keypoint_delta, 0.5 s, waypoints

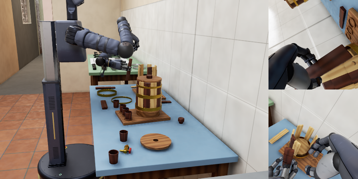R -19 192 1746, -15 97 21, 90 4 43, 28, tips 15 25 124, 24 68 125, 6 68 125, -10 40 66, -22 39 60. L -39 344 1811, 87 20 45, -47 5 88, 32, tips 15 -23 124, 24 -70 125, 6 -70 125, -10 -42 56, -22 -42 51. Base. Camera 559, 0 27 96, 100 -2 0

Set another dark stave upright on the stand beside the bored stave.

R501525510500498512503499504t500500500m500500500r500500500l500500500 L496495477527460464504471485t502479495i499510498m500510496r500500500l501501500 B500500500
